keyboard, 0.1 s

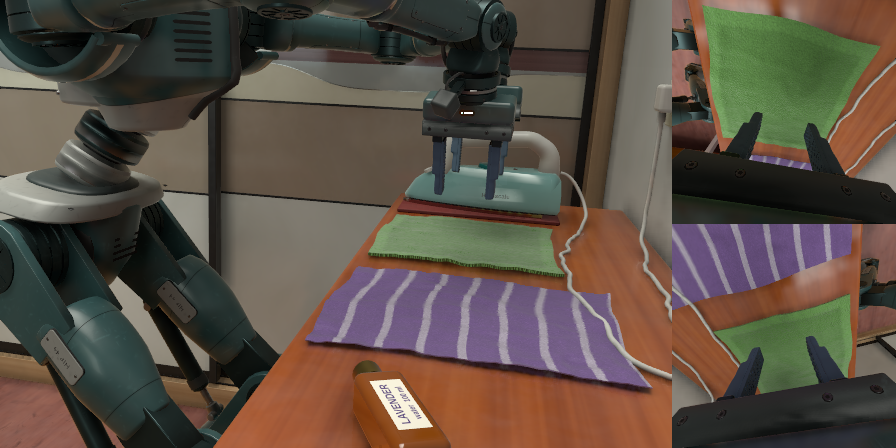R 177 162 893, 6 98 20, -96 0 29, 55. L 224 156 1042, -5 98 -20, 96 -1 -29, 55. Base. Camera 993, 1 24 97, 100 -4 0

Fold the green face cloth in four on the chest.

B 4 8 0.8
